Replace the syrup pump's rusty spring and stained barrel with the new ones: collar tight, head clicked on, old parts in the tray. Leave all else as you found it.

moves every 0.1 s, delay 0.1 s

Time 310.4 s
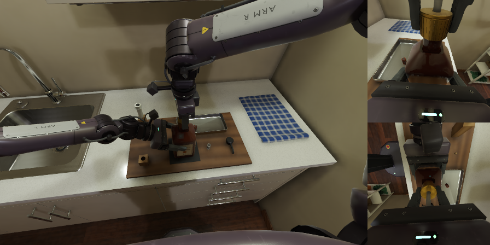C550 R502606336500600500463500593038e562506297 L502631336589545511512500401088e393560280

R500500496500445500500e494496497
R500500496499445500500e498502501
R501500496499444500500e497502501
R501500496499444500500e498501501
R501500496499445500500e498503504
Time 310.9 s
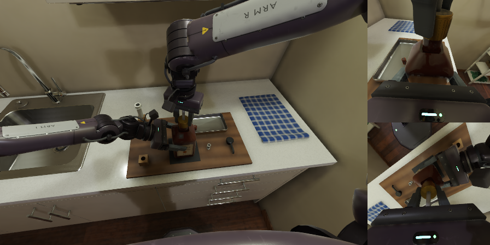C550 R502606336500600501401500514038e561504295 L503631335589545511512500401088e393559280

R501500496499445500500e498502503
R502500496499445500500e497502502
R502500496499444499500e497502501
R502500496499444499500e497502502
R503500496499445500500e498502502
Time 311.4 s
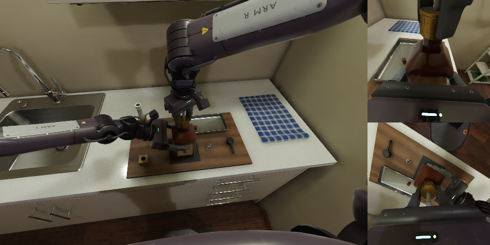C550 R502606336499600501438500421038e562505296 L503631336589545511512500401088e394559280

R503500496500445499500e498502502
R503500497500445499500e496501501
R503500497500445499500e497501501
R503500497500447499500e496500501
R503500498500450500500e498501501
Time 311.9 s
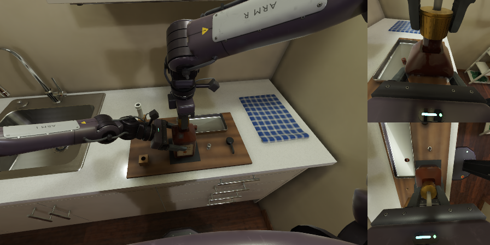C550 R502606335500600500536500407038e561504295 L503631336589545511512500401088e394560280

R503500498500459500500
R503499498500471499500
R503496498500485499500
R502492498
hold
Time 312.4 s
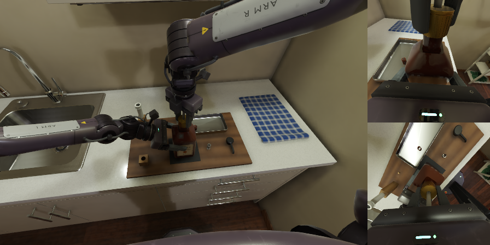C550 R502604335500600500574500432038e561502293 L503631336589545511512500401088e394560280

hold
R501499499
hold
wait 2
R501487499 L501499499500500500522
R500473499
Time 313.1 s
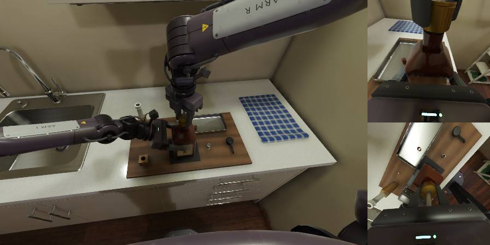C550 R502603335500600500573500432038e561501293 L503631336589545511512500401088e393560280

R500460499
R501454498
R503454498500501500500
R507460497500504500500
R519475495500511500500
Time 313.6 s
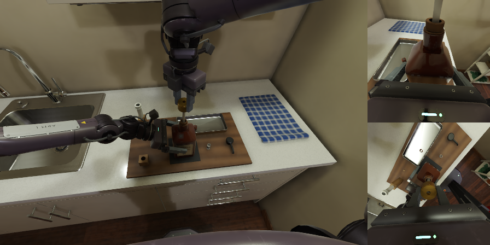C550 R502581335500600500572500431038e562493283 L503631336589545511512500401110e394560280

R532492493500520500500e529505502 L500498499
R540508492499530500500 L498489499500500502500
R541520492499536500500 L495477498500500503500
R536528492500538499500 L490467498500500505500
R531531491500539499500 L486462497499500508460
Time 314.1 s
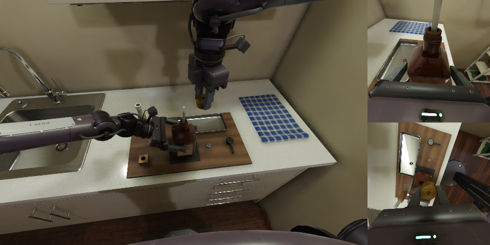C550 R520583332500600500530500405038e581499284 L500624335587548511512500401110e390554277

R527534492500540500500 L486457497499500510460e496466492
R525537494501540500500 L487455497499501510460e498465492
R522540495501539500500 L491454497498501509500e501467493
R519541495500539500500 L494456498498500509500
R516541496500539500500 L497464499499500507460
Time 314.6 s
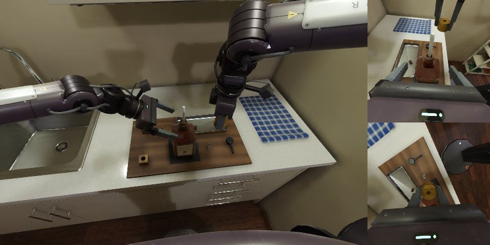C550 R534604329500600500457500410038e594512289 L493601335578562509512500401095e388536272

R513542496500539500500e512531514 L498475499500500503460
R510543497500539500500e510533514 L499487499500500501462
R508544497500539500500e506532514
R506547498501535500500e503537515
R504549498501528500500e499536515
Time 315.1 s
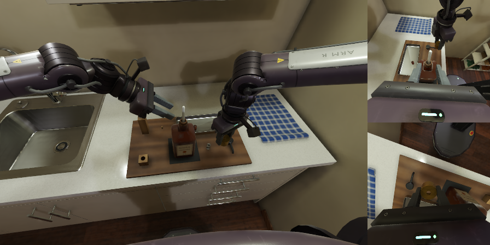C550 R540628328500600500407500462038e600530296 L493592335574566509512500401035e389532271

R503546498500517500500
R501538498e494525511 L500499498
R500528499501501500500e499525507
R499518499501500500522
R500508499
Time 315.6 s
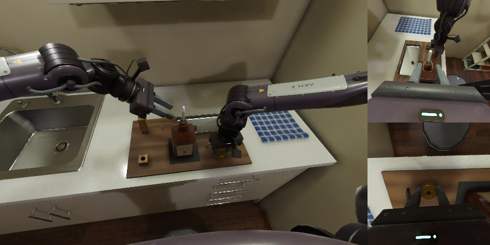C550 R541649327500600500402500483038e599543301 L493592335574566509512500401035e389532271

R500502499
hold
hold
hold
hold
hold
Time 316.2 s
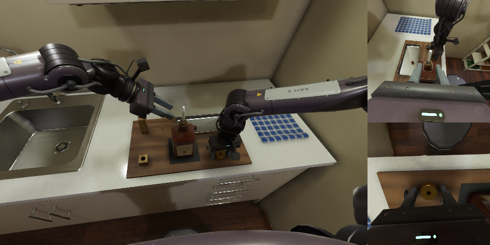C550 R541651327500600500402500482060e599544301 L493592335574566509512500401035e389533271

hold
hold
R499498499 L499499498
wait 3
R500489499 L507500500
R500477499499501500486 L514500500
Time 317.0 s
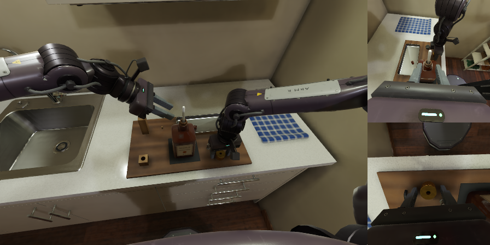C550 R540649327500600500402500482060e599543300 L494592335575566509512500401035e389533271

R499468500496507500500 L519500500
R497464500492514499500 L521501500
R494466501487522500500 L518501500
R491471501483528501500e486490506 L513500501500500500465
R489473501481531502500e486487505 L507499500e507498506
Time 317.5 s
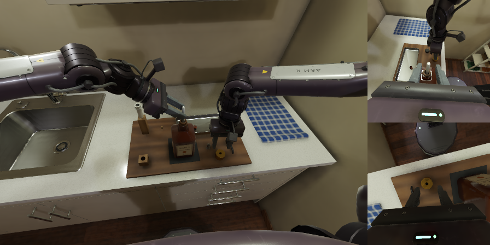C550 R538631328496598482401499514046e597536300 L503592336574566509512500401035e394532277

R487473501482531504500e491491503 Le503497502
R485473502483530507500e501500500
R485473503484531509500e509508497
R484474504485531511500e516512493
R483474505487530513500 L500500498
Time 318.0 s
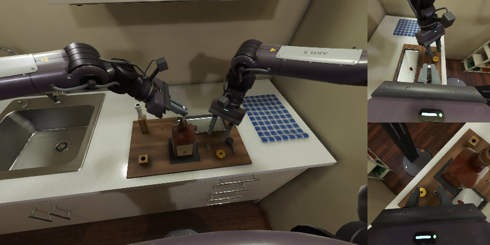C550 R530617330465586462426500568046e600537298 L504592335574566509512500401008e395532277

R481474506488530514500
R479475507490531515500 L500498498
R478475508492531517500 L500489498
R477476509494530517500 L500479498
R473480506496523513500 L499473498
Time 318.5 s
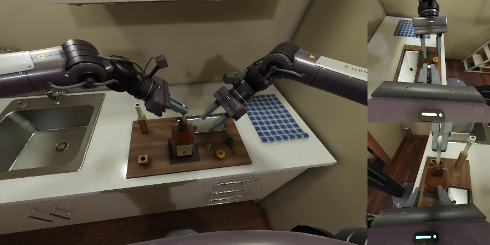C550 R519603335425564481475500597046e616550285 L504588335574566509512500401008e395530276

R468486502499514508500 L499472498
R466493499500507504500 L499475498
R468498496500502502467 L499480499e502492498
R474500495 L499488499
R480499496
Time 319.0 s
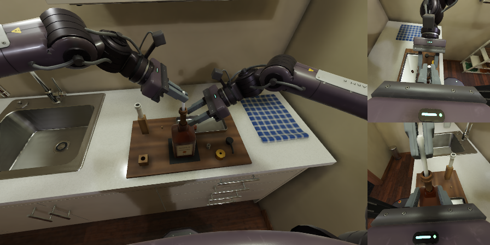C550 R503600336419557490488500599046e615554287 L504576336574566509512500401008e395526275

R489499497
hold
hold
hold
hold
L499491499
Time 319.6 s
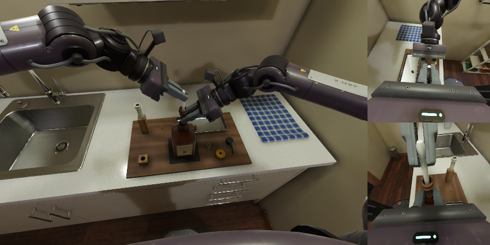C550 R500600335419557490488500599019e613554289 L504576336574566509512500401008e395526275

L499483499
L500476498
L500474498
L499474498
L499474499
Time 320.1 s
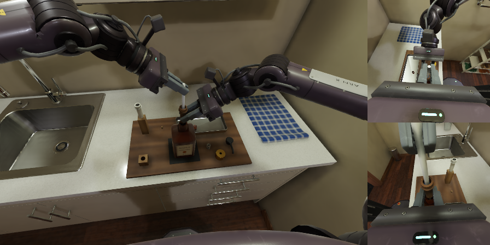C550 R500598336418556490488499599019e613554289 L504568335574567509512500401008e396523274

L499473499e504490497
R500502498 L497474500e503490496
R499487499 L490486503500498500500e500495496
R499474499 L482496508500496500500
R499464498 L470507515500489500500
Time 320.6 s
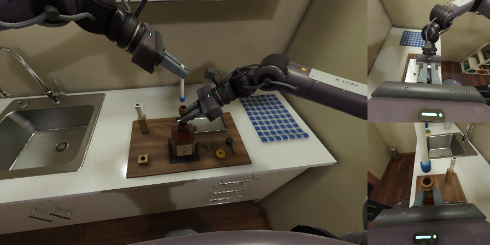C550 R500596336419557490488500599019e613553289 L501557337574566511514500401007e395519270

R499457498 L461516521500481500500
R499455498 L454522524500476500500
R499455498e495483503 L452525526500474500500e482513485
R502461498500498498500 L452527526500473500500e485512487
R508470500501496495500 L453527526500474500500e488513490
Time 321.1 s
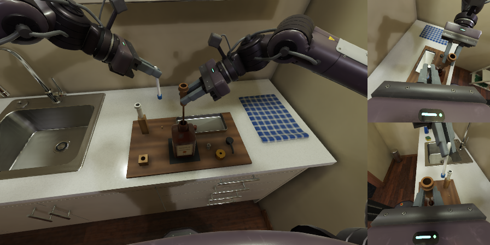C550 R500573335419558490488500599019e613545289 L479567350565566538551500414007e385526262

R518489502503491488500 L456526524500476500500e491512493
R527506503505485480500 L462523520500480501500
R528515503507480475500e462449514 L471517514500488501500
R527519502510476472500e452435507 L481511508500495500500
R526519503514474472500e447432496 L490504503
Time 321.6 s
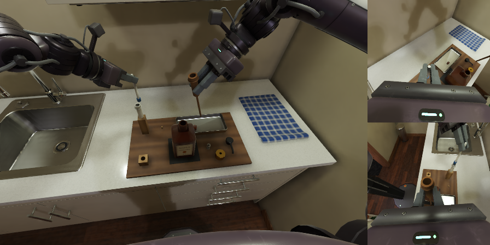C550 R511573337445581478463499593019e597522294 L459580361548566558577500436007e381531259

R526519505516474474500e449442490 L496500499501499500500
R527519507517473477500e458461490
R527520509519471481500e471476492
R526522510519470484500e488489495
R524522512520469487500
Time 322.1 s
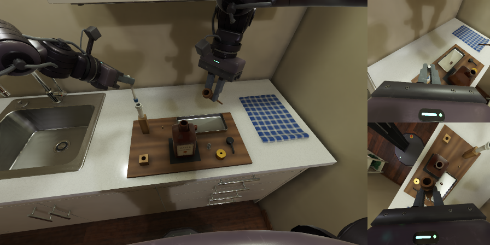C550 R526583341494600493421499561019e581502289 L457580362547566559578500437007e382532259

R522523512520468491500
R519523512519467494500e525513499
R517523512518466497500e538529504
R516524513516465499500e545539503
R514525514514464501500e548547499
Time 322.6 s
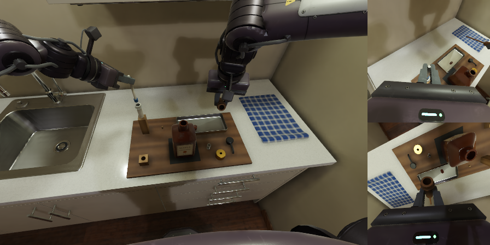C550 R536596349500596528400500502019e598512287 L457580362547566559578500437007e382532259

R512526515512463503500e546551494
R509526516510463504500e537546490 L501499499
R505526516508462504500e526539491
R500526517506461504500e513530499
R496526519504461503500
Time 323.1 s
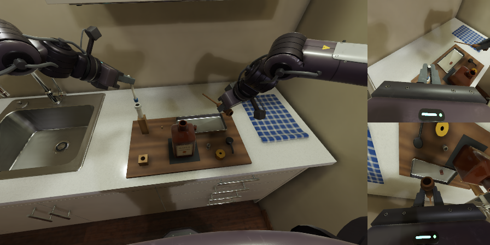C550 R540611358471589535422499437019e614535283 L457580362547566559578500437007e381532259

R492526519503461503500e487514521
R489526518502461502500e477512529
R488526517501461501500
R488528515501463501500
R489534513501471501500e456517535
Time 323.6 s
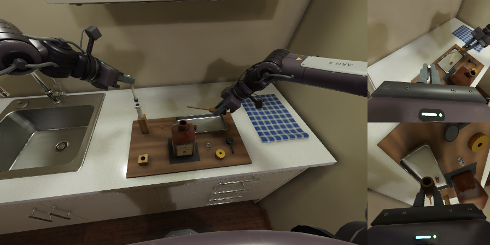C550 R535626368450586507485500401019e600540299 L457580362547566559578500437007e381532259

R492540509501480500500e461525528
R496539504501490500500
R499532500
R502523498
R501515498500500500513
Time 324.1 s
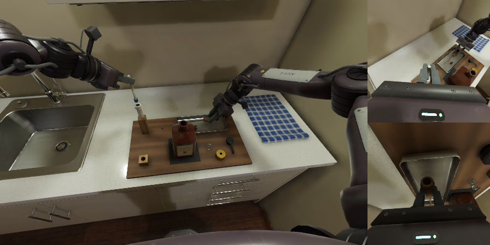C550 R532646371449586495510500401019e590551306 L457580362547566559578500437007e381532258

R500508499
hold
hold
hold
hold
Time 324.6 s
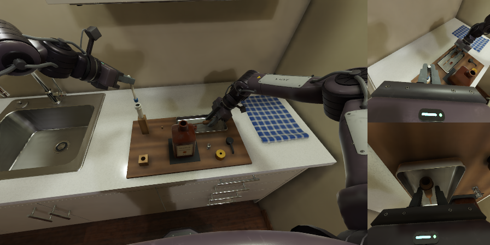C550 R532650372449586495510500401032e589552307 L457580362547566559578500437007e381532258

hold
hold
hold
hold
hold
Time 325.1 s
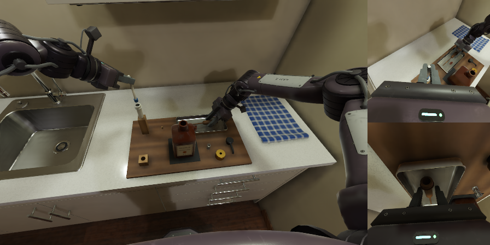C550 R532649372449586495510500401032e589552307 L457580362547566559578500437007e381532258

hold
hold
hold
R501487499 L500505499
R501475498500501499528 L500512499
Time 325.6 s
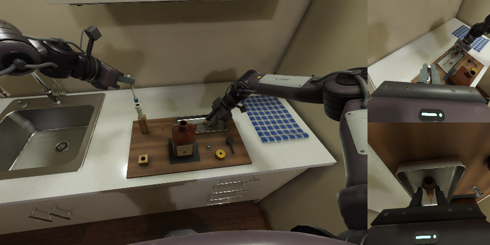C550 R532649372449586494510500401032e589551307 L457580362547566559578500437007e381532259

R501470493501502498500 L500514498
R502473484500504496500 L500512498
R506479468500510489500 L500512498
R509487452500516482500 L500516498
R510495443498520478500 L500522498
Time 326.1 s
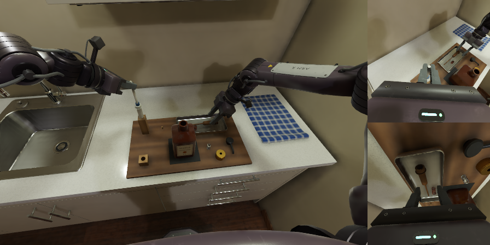C550 R534636362460592501498500400058e600541299 L457587362547565559578500437007e380535259

R511501440496521477500 L499527498
R510504443495519479500e494488501 L499530499e502506507
R509505449495517482500 L499529500
R507504460496511487500 L500526499
R504503472497505494500 L500523498
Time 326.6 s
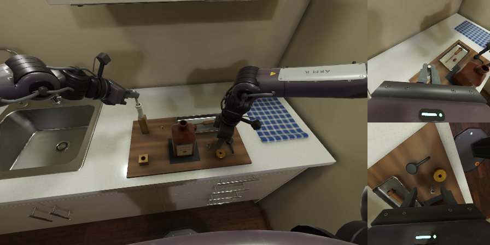C550 R540637333497600502464501407060e600536298 L457598363548565559578500437007e381539262

R502501486498502498500 L500515498
hold
R500500499
L500506499
hold
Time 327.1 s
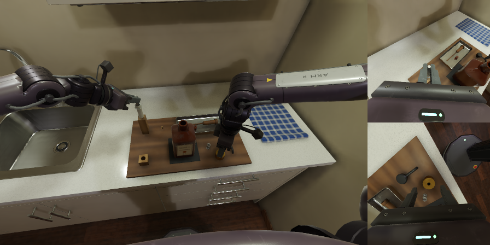C550 R540637328500600500462500408060e600536299 L457602363547565559578500437007e380540262

hold
hold
R500501500
hold
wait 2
L500494499
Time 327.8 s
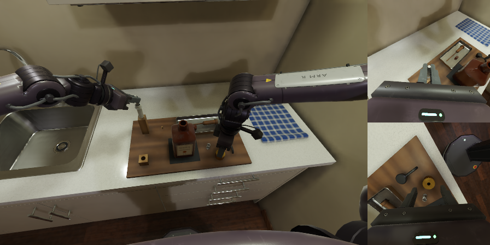C550 R540638328500600500462500408060e600536299 L457602363547565559578500437007e380540262

L500481499
L501465499e503486498
L501458497e503483497
L501455497e504484498
L501456498e504486499
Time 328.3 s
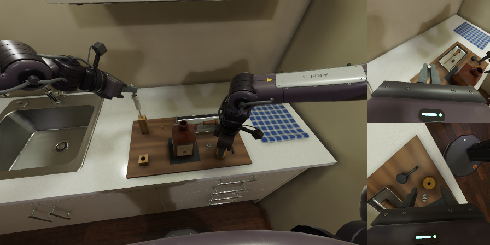C550 R540637328500600500462500408060e600536298 L457585362547566559578500437007e381533259

L502458499500501500500e505486500
L505460497500503500500e507485502
L518463490500509500500
L533466481500517500500
L546471474500523500500
